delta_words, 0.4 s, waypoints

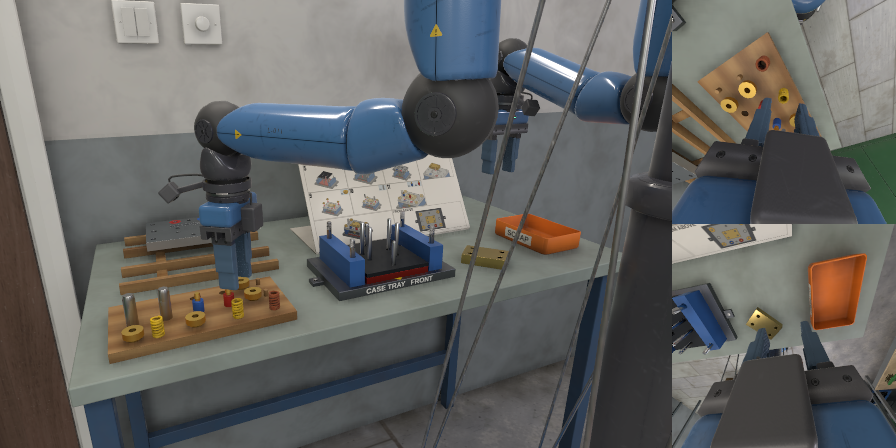R 352 198 988, -1 100 0, 92 1 40, 47. L -158 295 649, 0 100 0, -25 0 -97, 36. Base. Camera 384, 0 31 95, 100 1 0

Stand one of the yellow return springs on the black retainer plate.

R right 1 tipaway 0 L left 1 down 44 tipleft 1 B500500500
